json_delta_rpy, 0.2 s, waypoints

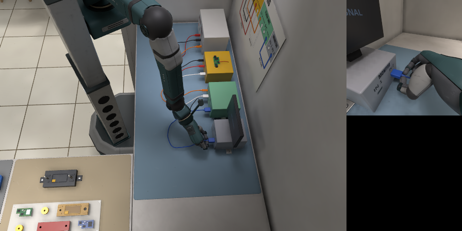R 195 -604 33, 53 -33 -79, -48 -87 4, 0, tips 17 36 106, 19 58 106, 6 44 67. Base. Camera -172 -873 1076, 26 39 -88, 85 -53 1

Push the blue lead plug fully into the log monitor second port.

{"arm": {"position": {"x": 1.2, "y": -1.2, "z": -1.2}, "rotation": {"roll": -0.4, "pitch": -0.7, "yaw": 0.3}, "grip": 0.13, "thumb": {"thumb_x": 0.6, "thumb_y": -8.5, "thumb_z": 1.0}, "index": {"index_x": -1.5, "index_y": 9.0, "index_z": 1.0}, "middle": {"middle_x": 0.0, "middle_y": 0.2, "middle_z": 2.3}}, "base": {"forward": 0.1, "left": 0.0, "turn_left": 0.0}}
